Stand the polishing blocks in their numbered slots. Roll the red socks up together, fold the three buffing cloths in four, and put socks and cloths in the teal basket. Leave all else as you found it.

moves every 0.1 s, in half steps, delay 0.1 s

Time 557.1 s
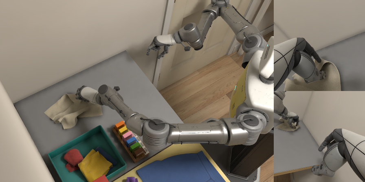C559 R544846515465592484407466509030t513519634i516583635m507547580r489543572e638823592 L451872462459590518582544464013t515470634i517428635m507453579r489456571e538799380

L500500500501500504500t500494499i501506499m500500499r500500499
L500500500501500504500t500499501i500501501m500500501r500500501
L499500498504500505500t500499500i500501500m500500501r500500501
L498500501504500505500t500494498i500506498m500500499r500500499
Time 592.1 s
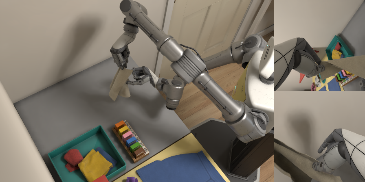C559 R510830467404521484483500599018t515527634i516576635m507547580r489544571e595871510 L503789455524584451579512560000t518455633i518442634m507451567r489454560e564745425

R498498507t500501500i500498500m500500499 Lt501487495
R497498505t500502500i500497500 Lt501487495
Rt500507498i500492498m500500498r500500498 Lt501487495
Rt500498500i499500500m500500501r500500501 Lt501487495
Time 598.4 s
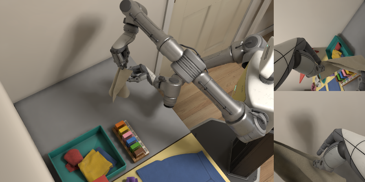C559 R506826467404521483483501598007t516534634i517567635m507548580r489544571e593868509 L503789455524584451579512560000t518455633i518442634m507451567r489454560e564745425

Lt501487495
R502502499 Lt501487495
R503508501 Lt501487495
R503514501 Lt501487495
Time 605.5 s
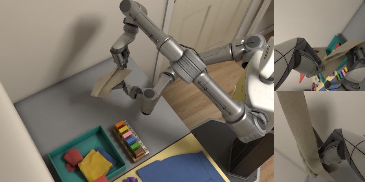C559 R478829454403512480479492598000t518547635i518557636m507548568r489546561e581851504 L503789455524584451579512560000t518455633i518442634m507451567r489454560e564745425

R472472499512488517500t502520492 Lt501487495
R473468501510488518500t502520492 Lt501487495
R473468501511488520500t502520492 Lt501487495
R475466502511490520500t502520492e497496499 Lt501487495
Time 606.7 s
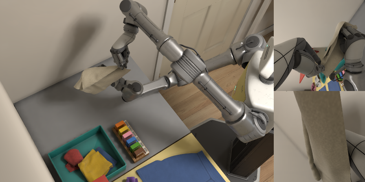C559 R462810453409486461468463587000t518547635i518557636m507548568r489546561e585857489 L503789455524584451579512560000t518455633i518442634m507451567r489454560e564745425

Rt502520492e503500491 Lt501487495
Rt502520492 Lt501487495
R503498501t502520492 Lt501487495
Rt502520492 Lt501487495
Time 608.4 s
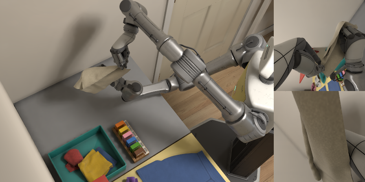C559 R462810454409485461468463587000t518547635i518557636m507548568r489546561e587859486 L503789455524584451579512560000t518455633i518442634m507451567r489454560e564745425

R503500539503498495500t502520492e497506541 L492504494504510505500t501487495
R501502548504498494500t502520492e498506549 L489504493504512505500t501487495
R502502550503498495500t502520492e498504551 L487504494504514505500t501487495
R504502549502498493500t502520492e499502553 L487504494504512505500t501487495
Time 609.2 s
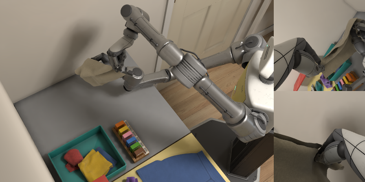C559 R462813471410493458463462585000t518547635i518557636m507548568r489546561e587862504 L497792452511587453587514547000t518455633i518442634m507451567r489454560e563741416

R511512539501498491500t502520492 L478518486508524510500t501486495
R515516533499500492500t502520492 L476524485510530509500t501487494
R516518528499500492500t502520492 L477530482510530511500t501486494
R517520526499500492500t502520492 L475532483510530511500t501486494
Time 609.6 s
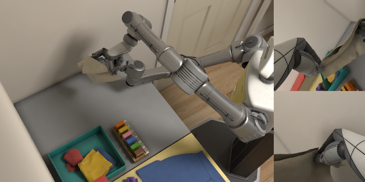C559 R464816479410499456460464584000t518547635i518557636m507548568r489546561e590864510 L492796450499590456593518533000t518455633i518442634m507451567r489454560e562739407

R517522526499500490500t502520492 L476532485510530511500t501486495
R518522523499502490500t502520492 L477532487510530511500t501486495
R520524521499502492500t502520492 L480534486510530511500t501486495
R520524516499500492500t502520492 L483538487511526509500t501486495
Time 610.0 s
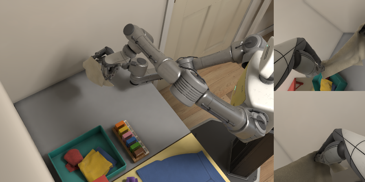C559 R467821484410505456457467584000t518547635i518557636m507548568r489546561e594868513 L486803447483592464596523515000t518455633i518442634m507451567r489454560e561739395

R520524514502502493500t502520492e513510525 L485542488511518507500t501486495
R518524511502504493500t502520492e508502537 L489544491510514505500t501486495
R520524508502504493500t502520492e509500533 L494544494510512505500t501486495
R519524506504502492500t502520492 L496544495509512503500t501486494
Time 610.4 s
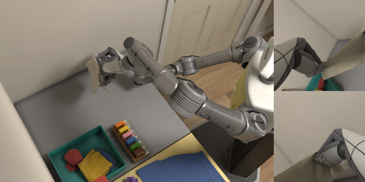C559 R470827487410510458457469585000t518547635i518557636m507548568r489546561e597871518 L482812445474593474596528502000t518455633i518442634m507451567r489454560e558741386

R520524504504502494500t502520492e512506517 L496544493509512503500t501486494
R521526506504502494500t502520492e510502528 L494546494509512503500t501486494
R518526504503502495500t502520492e508500529 L494546494510510505500t501486495
R519526506502502493500t502520492e511504520 L496544495508512506500t501486495
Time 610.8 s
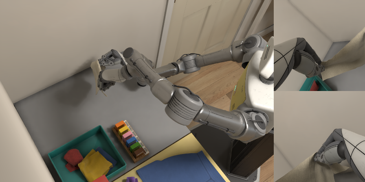C559 R474832488410514460457469585000t518547635i518557636m507548568r489546561e599872523 L480821445470594482595530497000t518455633i518442634m507451567r489454560e556745381

R520524504504502492500t502520492e513510508 L498544494508512506500t501486495
R524524502506502492500t502520492e515512506 L504544494509510503500t501486495
R526526502506502494500t502520492e517514507 L511546494509506501500t501486495
R528526501506502494500t502520492e518512511 L516544497506504500500t501486495
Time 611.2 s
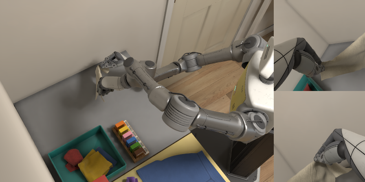C559 R478838489410521462457469585000t518547635i518557636m507548568r489546561e602874526 L479832444466594491594533491000t518455633i518442634m507451567r489454560e554749377

R530526501508502493500t502520492 L523542499506504500500t501486494
R531524498509500495500t502520492e520518504 L527538499506502500500t501486494e491516503
R532524500511500494500t501502499i501495499m500500502r500500502e524522496 L527538499506502500500t501486494
R532524500509500495500t500500499i501498500m500499505r500499505e523520499 L527538499504502501500t501486495
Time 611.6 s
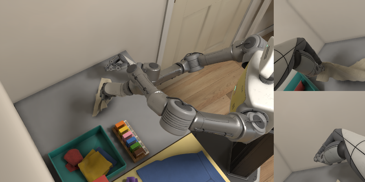C559 R483844489410526464457467584000t518547635i518557636m507548568r489546561e607877528 L482840444466594496594534490000t518455633i518442634m507451567r489454560e552753375

R529524499508502493500t500499499m500499508r500498506 L527540499504502501500t501486495
R529524499508502493500t500502498m500499507r500498506 L527540499504502499500t501486495
R529524499510500492500t501505498i500495498r500499503 L527540499506502498500t501486495
R527522499509500495500t501506498m499500500r499500500 L525534500t501486495
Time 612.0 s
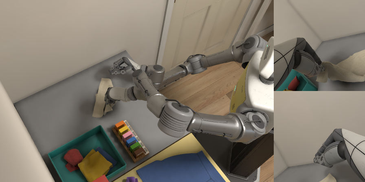C559 R490850489412533467456463582000t517544635i518557636m507547576r489544567e611881528 L488849443466594500594534490000t518455633i518442634m507451567r489454560e550756375

R521516499505500496500m500500498r500500498 L519526500504500501500t501486494
R515508499504500499500 L513514500t501486494
R508502499502500499500m500500498r500501499 Lt501486494
Rt501505499r500501499 Lt501486495
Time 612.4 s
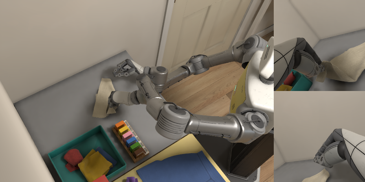C559 R494854489413537468454461580000t517544634i518557636m507547575r489544566e615883529 L492855443466594503593534490000t518455633i518442634m507451567r489454560e548760374

R502498499 Lt501486495
Rt501504498i501496499 Lt501486495
Rt501504498 Lt501486495
Lt501486495
Lt501486495
Lt501486494
L501498502t501486494
Lt501486494
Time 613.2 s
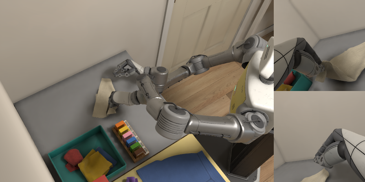C559 R494854489413537469454461580000t518544634i518557636m507547574r489545566e615883529 L492855443466594503594534491000t518455633i518442634m507451567r489454560e548760374

L503498501t501486495
Lt501486495
Lt501486495
Rt501504499 Lt501486495
Rt501503499i501497499 Lt501486495
R500498500503498497500t500500499i500500499m500500501r500499501 L509504501t501486494
R498496501508494491500t499494499i499506500m500500504r500499504 L517512501499502498500t501486494
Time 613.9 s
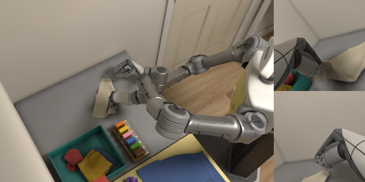C559 R494854489413537469454461580000t517544634i518557636m507547574r489545566e615883529 L492855444466594503594534491000t518455634i518442634m507451567r489454560e548760375

R497494503510490486500t499491500i499510501m500500506r500499505e482474529 L524520502499502496500t501486494
R497494503511490484500t499495501i499506501m500500502 L528524501t501486495
R495496504514488480500t499496500i499505500m500500502r500500502 L532526502501500496500t501486495
R494496502516486478500t499495500i499506499 L530524501501502496500t501486495
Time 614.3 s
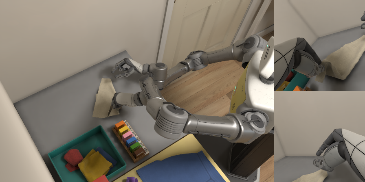C559 R493854489419548466445460574003t516537634i517565636m507547579r489544571e612879534 L497860444468595503594532490000t518455633i518442634m507451567r489454560e547761375

R494494500517484475500t499494500i499507500 L528520501499502496500t501486495
R494496502517484475500 L523518501499500496500t501486495
R494496502519484475500t500498500e465442539 L522516501t501486494
R492496503519484475500 L520514502501500496500t501486494
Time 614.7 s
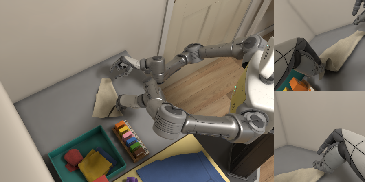C559 R492855489432565465431462562012t515531634i516571636m507547580r489544571e607871541 L502864444471596503595529489000t518455634i518442634m507451567r489454560e546764376

R494494502516486478500 L517510501t501486494
R496496499513488481500t500499501i500503500 L513506500499500498500t501487495
R494498500514488480500 L504502501t501491497i502510497m500500502r500501502
R485500501517484475500t500499500 L498498501t499500499i500502499m500502507r500503506
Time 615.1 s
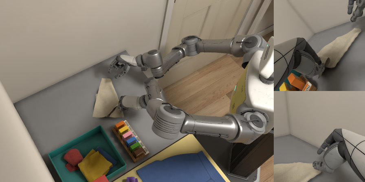C559 R491855489447578467420467551014t515530634i517572636m507547580r489544571e601861546 L504867444472596503595528489000t518455633i518442634m507451567r489454560e546765377

R484502501520482472500t500498500i500503500 Lt498509501i499493501m500503509r500501508
R483502499520482472500t500499500i500501500 L497496499t499505501i499496501m499501508r500500507
R484502501522482471500t499496500i499504500 L502496499t499507501i499493501m499500505r500500506
R484502501521482470500t500499500i500501500 L506496500t500503500i500497500r500501503
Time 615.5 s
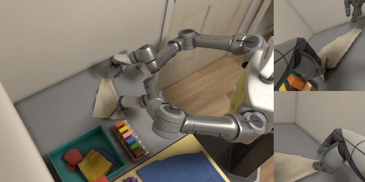C559 R488857490467590473410478537016t515529634i517575636m507547580r489544571e594849548 L504866444473596503596528489000t516462634i517437636m507453577r489456569e546765377

R484504501521482470500t499496500i499504500 L516492499t499505500i499495500m500500502
R485504499520482472500t500499500i500501500 L522488497t500501500i500499500
R485502499520482472500t500496500i500504500 L530476496t499503500i499496500m500500501e508480499
R484504497520482472500t500499500i500501500 L530464496t500501500i500498500e514472497
